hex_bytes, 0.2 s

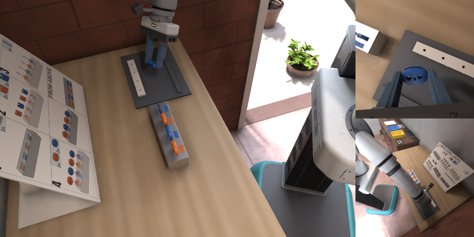R -102 566 682, -25 87 -42, -73 11 67, 37. Base. Camera 664, -4 78 63, 100 5 0

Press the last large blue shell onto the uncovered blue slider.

87D75880D81B93CB7BC0A800800800
